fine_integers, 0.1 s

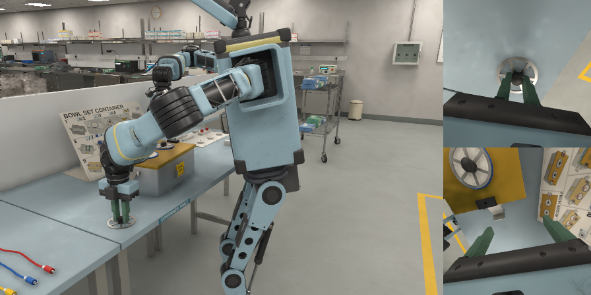R 350 -212 202, 1 0 -100, 92 -39 1, 104. L 411 336 17, 0 0 -100, -92 39 0, 23. Base. Camera 128 1250 510, -2 -96 -28, -100 2 1
34964,-21187,20199,26124,17379,55,10400,41120,33593,1696,-17386,26115,32,2300,0,0,0

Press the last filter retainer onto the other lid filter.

34963,-21183,20203,26115,17382,57,10399,41068,33376,4196,-17382,26118,27,0,3,22,-3
